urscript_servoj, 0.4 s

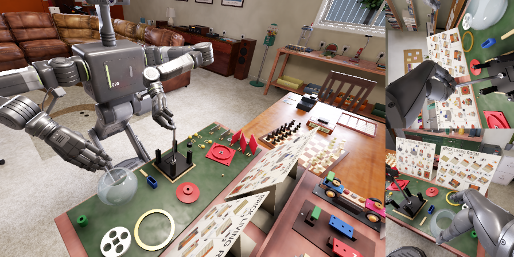R joints 83 89 -77 119 -78 47 -148, 412 -293 244, -5 54 -84, 100 8 0, 96, tips 15 -12 123, 21 106 124, 4 106 125, -13 107 122, -28 104 102. L joints 105 19 -101 120 40 -77 37, 465 -13 240, 61 36 -71, -51 86 1, 0, tips 16 -40 123, 24 -49 124, 3 -55 126, -10 -43 56, -22 -42 51. Torso joints 304. Base. Camera 918 -409 680, -53 61 -59, 72 69 7
servoj([1.4463, 1.5489, -1.3513, 2.0730, -1.3578, 0.8116, -2.5755]) # right
rq_move(0) # right
set_thumb([0.015, -0.012, 0.123]) # right
set_index([0.021, 0.106, 0.124]) # right
set_middle([0.004, 0.106, 0.125]) # right
set_ring([-0.013, 0.107, 0.122]) # right
set_little([-0.028, 0.104, 0.102]) # right
servoj([1.8321, 0.3294, -1.7708, 2.0908, 0.7052, -1.3462, 0.6442]) # left
rq_move(255) # left
set_thumb([0.016, -0.040, 0.123]) # left
set_index([0.024, -0.049, 0.124]) # left
set_middle([0.003, -0.055, 0.126]) # left
set_ring([-0.010, -0.043, 0.056]) # left
set_little([-0.022, -0.042, 0.051]) # left
set_torso([0.304])
set_base([0.000, 0.000, 0.0000])

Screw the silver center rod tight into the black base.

servoj([1.4468, 1.5484, -1.3508, 2.0722, -1.3572, 0.8127, -2.5756]) # right
servoj([1.8316, 0.5062, -1.7902, 2.1412, 0.7038, -0.9874, 0.3730]) # left
set_thumb([0.016, -0.067, 0.110]) # left
set_index([0.020, -0.039, 0.121]) # left
set_middle([0.004, -0.036, 0.115]) # left
set_ring([-0.010, -0.042, 0.056]) # left
set_little([-0.021, -0.041, 0.052]) # left
set_base([0.000, 0.000, -0.0002])
